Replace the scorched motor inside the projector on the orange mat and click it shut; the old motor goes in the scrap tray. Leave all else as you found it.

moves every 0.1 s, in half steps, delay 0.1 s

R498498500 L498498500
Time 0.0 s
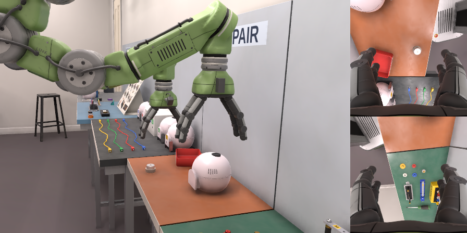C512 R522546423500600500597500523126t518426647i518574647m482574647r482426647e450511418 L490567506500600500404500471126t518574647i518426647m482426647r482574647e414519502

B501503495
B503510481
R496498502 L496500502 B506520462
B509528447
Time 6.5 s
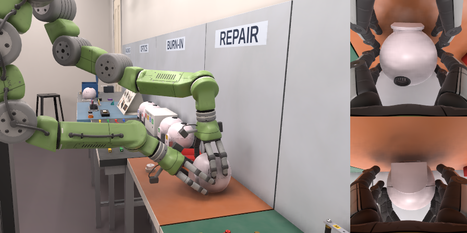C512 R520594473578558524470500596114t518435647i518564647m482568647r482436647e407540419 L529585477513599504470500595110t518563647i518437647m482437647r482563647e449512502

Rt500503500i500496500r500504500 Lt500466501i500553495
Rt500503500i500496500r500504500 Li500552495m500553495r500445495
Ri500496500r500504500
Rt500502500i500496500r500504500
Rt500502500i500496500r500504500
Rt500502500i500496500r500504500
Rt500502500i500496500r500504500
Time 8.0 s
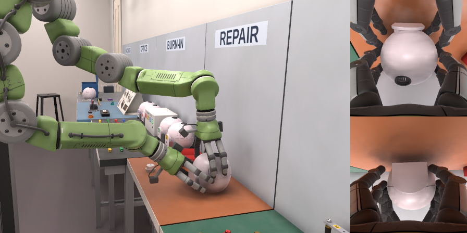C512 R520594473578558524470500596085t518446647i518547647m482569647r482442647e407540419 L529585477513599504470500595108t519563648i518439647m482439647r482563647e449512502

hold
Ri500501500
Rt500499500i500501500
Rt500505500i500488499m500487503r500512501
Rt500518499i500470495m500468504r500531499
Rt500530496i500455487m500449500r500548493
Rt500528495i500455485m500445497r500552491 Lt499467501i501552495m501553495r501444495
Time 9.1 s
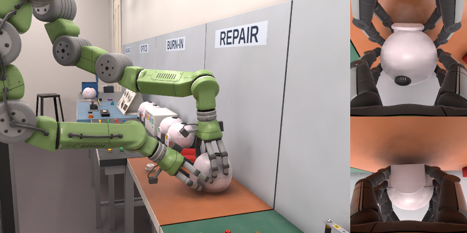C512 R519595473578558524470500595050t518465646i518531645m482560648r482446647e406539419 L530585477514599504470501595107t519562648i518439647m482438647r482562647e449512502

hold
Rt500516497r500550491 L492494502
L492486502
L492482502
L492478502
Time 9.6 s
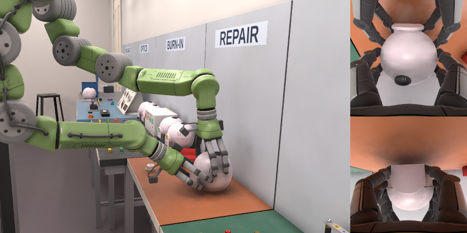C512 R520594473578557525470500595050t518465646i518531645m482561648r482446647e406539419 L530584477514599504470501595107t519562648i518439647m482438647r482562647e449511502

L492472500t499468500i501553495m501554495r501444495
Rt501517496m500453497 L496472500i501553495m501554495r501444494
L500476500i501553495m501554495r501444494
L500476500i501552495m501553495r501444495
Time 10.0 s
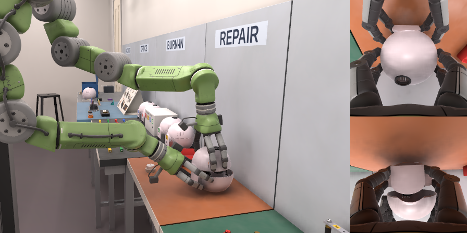C512 R520594473578557525470500595050t518465647i518531645m482558649r482448647e407540419 L529579477513599504470500595107t519562648i518439647m482438647r482562647e448511502

L498468500i501552495m501553495r501444495
L498458502i501552495m501553495r501444494
L498454502i501552495m501554495r501444494
L498456500i501552495m501554495r501444494
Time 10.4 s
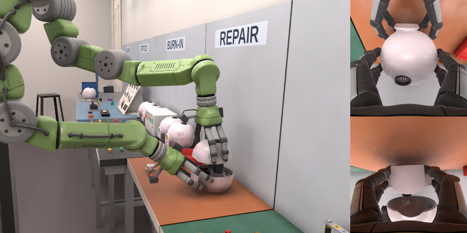C512 R520594473578557525470500595050t518465647i518531645m482558649r482448647e407540419 L529572477513599504470500595107t519562648i518439647m482438647r482562647e448509502

L498472500i501552495m501554495r501444494
L498488500t499468500i502552495m501554495r501444494
L498498502i502552495m502554495r502444494
Li502552495m502554495r502444495
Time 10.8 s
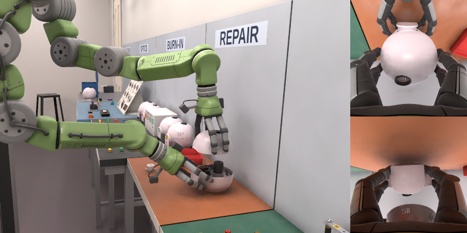C512 R520594473578557524470500595050t518465647i518531645m482558649r482448647e407540419 L529566477513599504470500595107t519562648i518439647m482439647r482563647e448507502

L494500506i502552495m502554495r502444495
L481500523500498500500i502552495m502554495r502444495
L462502546500494500500i502552495m502554495r502444495
L446504569498490500500i502552495m502554495r502443495
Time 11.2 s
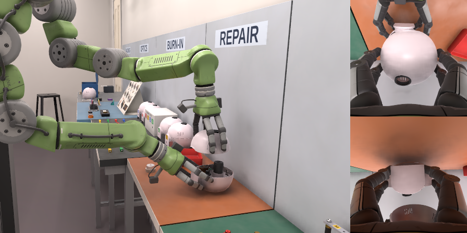C512 R520594473578557525470500595050t518465647i518531645m482558649r482448647e407540419 L527567480513599505469500595107t519562648i518439647m482439647r482563647e447508503

Re502500502 L432504582498490502500i502552495m502554495r502443495e432528546
L429504590500488502500i502552495m502554495r502443494e428524546
Re504500502 L427504590500488502500t498469501i502552495m502554495r502443494e426522542
L427506590500488502500i502552495m502554495r502443494e426522540
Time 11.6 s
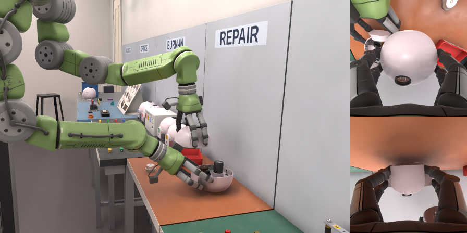C512 R520594473578557524470500595050t518464647i518531645m482558649r482448647e407539419 L513568498513599504462501592107t519562648i518439647m482439647r482563647e433514512

Re502502502 L429506590502488502500i502552495m502554495r502443494e428516536
L429506590502488502500i502552495m502554495r502443494
L429508590500488502500i502552495m502554495r502443494
Ri499467488m499454497r499549491 L429516588500488502500i502552495m502554495r502443494
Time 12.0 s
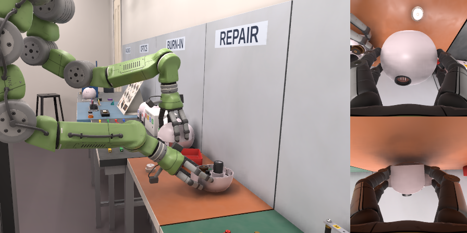C512 R520594473578557524470500595050t518464647i518531645m482558649r482448647e407539419 L497569517512599505454501589108t519562648i518439647m482438647r482563647e416518520

L430528586500490504500i502552495m502554495r502443494
L442552573502490502500i502552495m502554495r502443494
L453576559502492502500i502552495m502554495r502443494
L472590536i502552495m502554495r502443494
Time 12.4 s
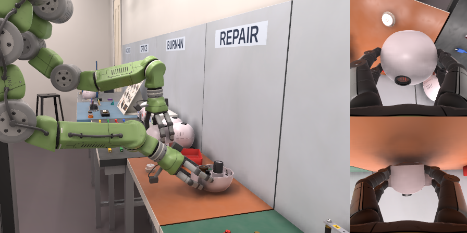C512 R520594473578557524470500596050t518464647i518531646m482558649r482448647e407539419 L484577534510599506447501585108t519562648i518439647m482438647r482563647e402522523

L489590515i502552495m502554495r502443494
L496574504i502552495m502554495r502443494
L498554500i502552495m502554495r502443494
L498536498i502552495m502554495r502443494
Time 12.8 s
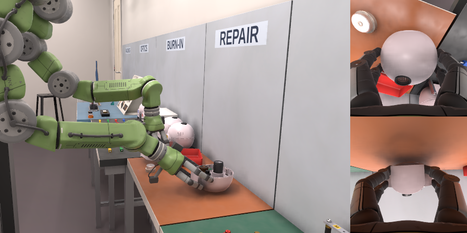C512 R520594473578557524470500596050t518465647i518531646m482558649r482448647e407539419 L481595537509599506447500585108t519562648i518439647m482438647r482563647e399528523

L498526498i502552495m502554495r502443494
Li502552495m502554495r502443494
L498504500i502552495m502554495r502443494
Li502552495m502554495r502443494
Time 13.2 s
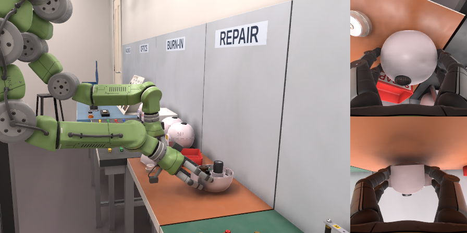C512 R520594473578557524470500596050t518465647i518531646m482558649r482448647e407539419 L481599537510599506447500584108t519562648i518439647m482438647r482563647e399529523

Li502552495m502554495r502443494
L498504500498498500500t499477501i502540499m502541499r502456499
Lt500492501i501514502m501514502r501485502
Ri499467488m499454497r499549491 Lt500501500i500499500m500499500r500501500
Ri499467488m499454497r499549491 Lt500501500i500499500m500499500
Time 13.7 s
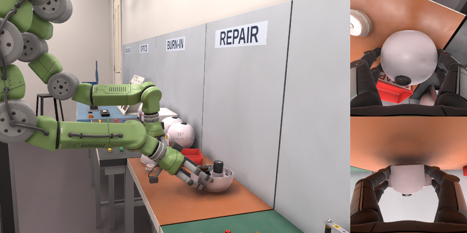C512 R520594473578557524470500596050t518465647i518531646m482558649r482448647e407539419 L482599537510599506446500584109t519564648i518438647m482438647r482564647e399529523

Ri499467488m499454497r499549491 Lt500501500i500498500m500498500r500501500
Ri499467488m499454497r499549491 L498502500t500501501i500498501m500498501r500501501
Ri499467488m499454497r499549491 Lt500506500i500495501m500495501r500505501
Ri499467488m499454497r499549491 Lt500509499i500491500m500491500r500508500
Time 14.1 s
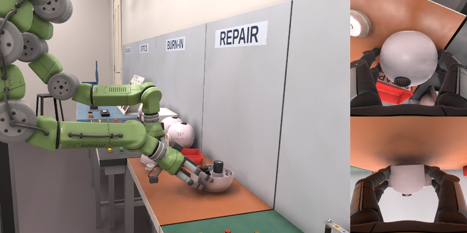C512 R520594473578557524470500596050t518465647i518531646m482558649r482448647e407539419 L481600537510599506446500584115t519566648i518435647m482434647r482567647e399530523

Ri499467488m499454497r499549491 Lt500507499
Ri499467488m499454497r499549491 Li500496499m500496499
Ri499467488m499454497r499549491 L500494500
Ri499467488m499454497r499549491 L500474500
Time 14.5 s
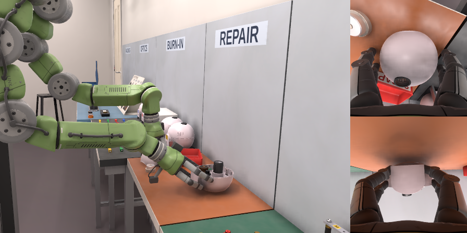C512 R520594473578557524470500596050t518465647i518531646m482558649r482448647e407539419 L481599537510599506446500584126t519574647i518427647m482426647r482574647e399530523

Ri499467488m498454497r499549491e502502500 L498448500e498480500
Ri499467488m498454497r499549491e502504500 L498428498e498472500
Ri499467488m498454497r499549491 L502416494502500500500
Ri499467488m498454497r499549491 L517416477506496496500
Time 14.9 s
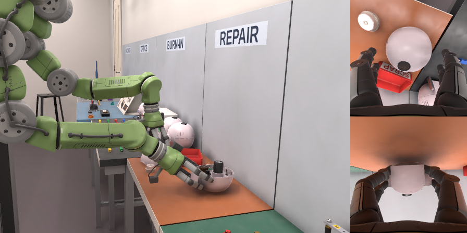C512 R520594473578557524470500596050t518464647i518531646m482558649r482448647e407540419 L481588537510599506446500584126t519574647i518426647m482426646r482574646e399526523

Ri499467488m498454497r499549491 L534422456510492491500
Ri499467488m498454497r499549491 L549446435513490487500
Ri499467488m498454497r498549491 L560470423515486483500
Ri499467488m498454497r498549491 L566488416517484481500
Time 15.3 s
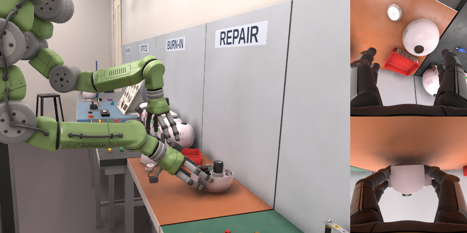C512 R520594473578557524471500596050t518465647i518531646m482558649r482448647e407540419 L490574527517597515441498580126t519574647i518426647m482426646r482574646e402523522

Ri499467488m498454497r498549491 L566496414515484481500
Ri499467488m498454497r498549491 L566498414511486485500
Ri498467488m498454497r498549491 L566500416507486490500
Ri498467488m498454497r498549491 L568500416504486492500
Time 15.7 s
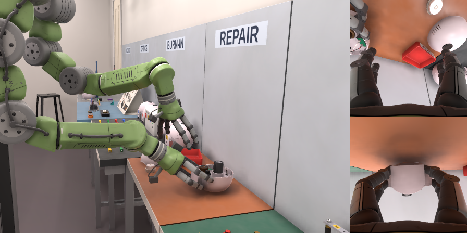C512 R520594473578557524471500596050t518465647i518531646m482558649r482448647e407540419 L505573509525593528431497572126t519574647i518426647m482426646r482574647e414524516

Ri498467488m498454497r498549491 L568500416498486496500
Ri498467488m498454497r498549491 L568500416496486498500
Ri498467488m498454497r498549491 L564502420496486500500
Ri498467488m498454497r498549491 L553508435496488500500
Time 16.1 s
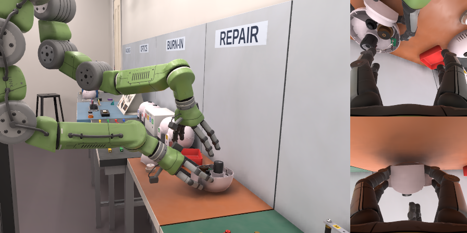C512 R520594473578557524470500596050t518465647i518531646m482558649r482448647e407540419 L519573491524592531423498564126t519574647i518426647m482426646r482574647e432519505

Ri498467488m498454497r498549491 L540512454494492500500
Ri498467488m498454497r498549491 L521510477
Ri498467488m498454497r498549491
Ri498467488m498454497r498549491 L496500504498500498500
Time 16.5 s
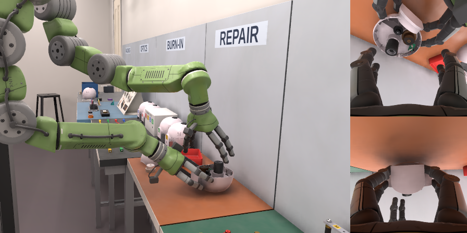C512 R520594473578557525470500595050t518465647i518531646m482558649r482448647e407540419 L527575482521593531420499560126t519574647i518426647m482426646r482574647e444512497

Ri498467488m498454497r498549491
Ri498467488m498454497r498549491
Ri498467488m498454497r498549491 Lt500494500i500504500m500504500r500496500
Ri498467488m498454497r498549491 Lt500492501i500511502m500511502r500490502
Ri498467488m498454497r498549491 Lt500475506i500528506m500528506r500472506
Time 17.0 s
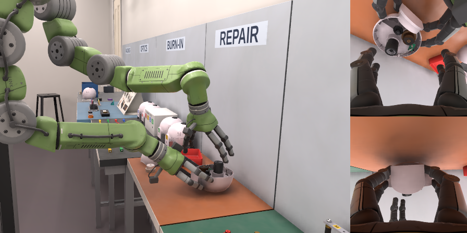C512 R520594473578557524470500596050t518465647i518531646m482558649r482448647e407540419 L527575482522593530420500560126t519573647i518427647m482427647r482573647e444513498

Ri498467488m498454497r498549491 Lt500473505i500528505m500528505r500472505
Ri498467488m498454497r498549491 Lt500477502i500525502m500528502r500472502
Ri498467488m498454497r498549491 Lt500486499i500515499m500528499r500474499
Ri498467488m498454497r498549491 Lt500489498i500511498m500527497r500479498
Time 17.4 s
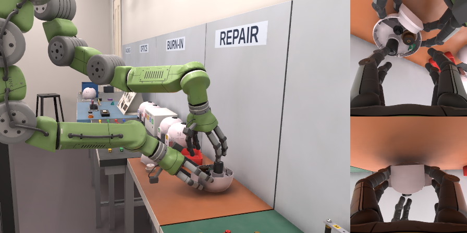C512 R520594473578557525470500595050t518465647i518531646m482558649r482448647e407540419 L527575482522593530420500560072t519544652i518456652m482456652r482544652e444513498

Ri498467488m498454497r498549491 Lt500487496i500509497m500526494r500483496
Ri498467488m498454497r498549491 Lt500489496i500509497m500526492r500489496
Ri498467488m498454497r498549491 Li500507497m500520492
Ri498467488m498454497r498549491 Lm500514493
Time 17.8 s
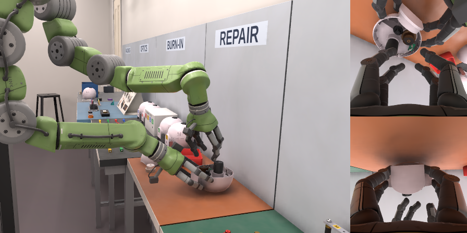C512 R520594473578557525470500595050t518465647i518531646m482558649r482448647e407540419 L527575482522593530420500560043t519529648i518469649m482489646r482521648e444513498

Ri498467489m498454497r498549491 Lt500499499m500507495
Ri498467489m498454497r498549491
Ri498467488m498454497r498549491 L498502500r500499500
Ri498467488m498454497r498549491 L498516498
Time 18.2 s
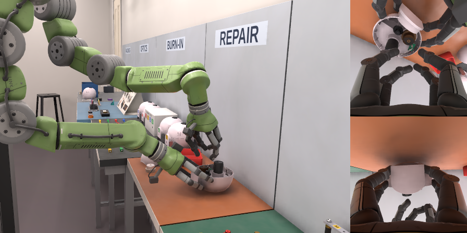C512 R520594473578557525470500595050t518464647i518531646m482558649r482448647e407540419 L527575482522593530420500560037t519526647i518473647m482502639r482519647e444513498

Ri498467488m498454497r498549491 L498530498
Ri498467488m497454497r498549491 L498532498
Ri498467488m497454497r498549491 L496528500
Ri498467488m497454497r498549491 L496526500
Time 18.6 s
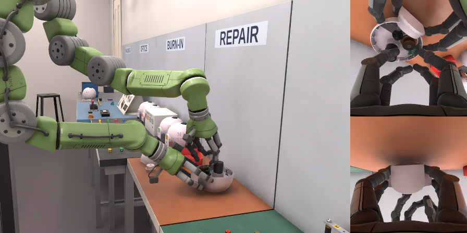C512 R520594473578557524470500595050t518464647i518531646m482558649r482448647e407540419 L526580482522593530420499560036t519526646i518474647m482502639r482518647e444514497

Ri498467488m497454497r498549491 L498522500
Ri498467488m497454497r498549491 L498512500
Ri498467488m497454497r498549491
Ri498467488m497454497r498549491 Lt500502501
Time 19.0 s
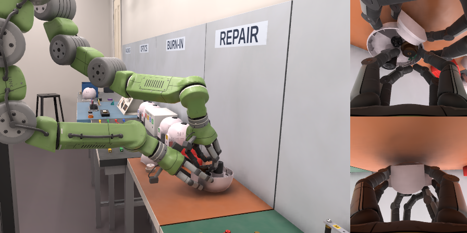C512 R520594473578557524470500595050t518464647i518531646m482558649r482448647e407540419 L526585481522593530420500560034t519525646i518475647m482502639r482518647e444515497

Ri498467488m497454497r498549491 Li500498500
Ri498467488m497454497r498549491 Lt500498501i500503500m500489508r500497500
Ri498467488m497454497r498549491 Lt500495500i500505500m500491508r500494500
Ri498467488m497454497r497549491 Lt500495500m500494506
Ri498467488m497455497r497549491 Lt500495500i500505500m500499502r500494500
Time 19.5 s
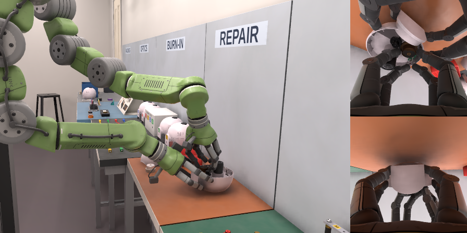C512 R520594473578557525470500595050t518464647i518531646m482558649r482448647e407540419 L526585482522593530420500560028t518522647i518477647m482496645r482514647e444515497

Ri498467488m497454497r497549491 Lt500500499i500501500r500494500
Ri498467488m497454497r497549491 Lr500494500
Ri498467488m497454497r497549491 Lr500494500
Ri498467488m497455497r497549491 Lt500490498i500514496m500511495r500487494
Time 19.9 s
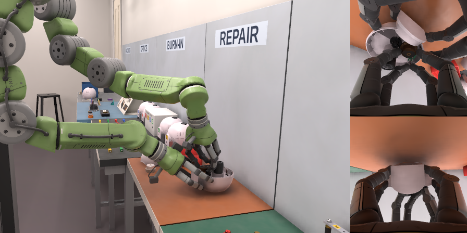C512 R520594473578557525470500596050t518464647i518531646m482558649r482448647e407540419 L526585482522593530420500560028t518522646i518478647m482496646r482509648e444515497

Ri498467488m497455497r497549491 Lt500473488i500538480m500533476r500465475
Ri498467488m497454497r497549491 Lt500460476i500553460m500548453r500451453
Ri497467488m497454497r497549491 Lt500464479i500549466m500544460r500455461
Ri497467488m497455497r497549491 Lt500467482i500547469m500541465r500458465
Ri497467488m497455497r497549491 Lt500470484i500545471m500539468r500460468
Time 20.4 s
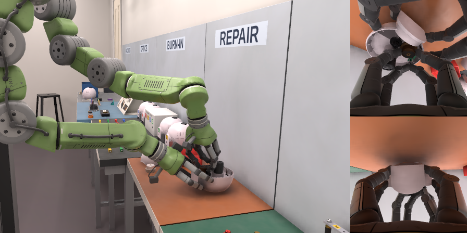C512 R520594473578557525470500596050t518464647i518531646m482558649r482448647e407540419 L526585482522593530420500560022t519518645i518480646m482498645r482506646e444515497

Ri497467488m497455497r497549491 L498490502t500475488i500539478m500533476r500466475
Ri497467488m497455497r497549491 L500480502t500480491i500532484m500527482r500472482
Ri497467488m497454497r497549491 L500472502t500476489i500538480m500532477r500467477
Ri497467488m497455497r497549491 L500470500t500471485i500543474m500537471r500461470
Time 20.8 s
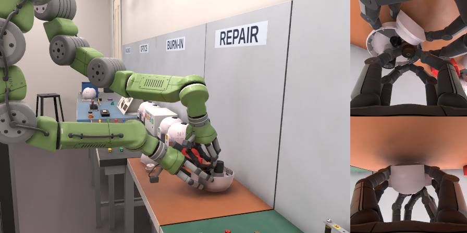C512 R520594473578557524470500596050t518465647i518531646m482558649r482448647e407540419 L526583482522593530420500560023t519519645i518480647m482497645r482507646e444515497

Ri497467488m497455497r497549491e502502502 L496474502i500542474e502484500
Ri497467488m497455497r497549491 L496474502t500478490i500535482m500530480r500469479e502486500
Ri497467488m497455497r497549491 L498466502t500480492i500532485m500527483r500472482
R498500500i497467488m497455497r497549491 L500460502
